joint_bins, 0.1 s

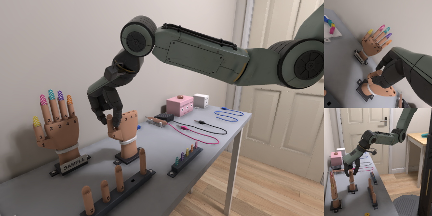R joints -76 34 73 -22 -74 22, 322 673 158, 13 -6 -99, 63 78 4, 11, tips 19 36 149, 21 77 150, 8 54 76, -13 52 67. Torso joints 740. Base. Camera -157 622 349, 92 -21 -32, -23 -97 -2

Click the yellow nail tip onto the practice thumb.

128 128 128 128 128 128 23 128 128 128 127 127 128 128 127 129 128 129 130 128 128 128 128
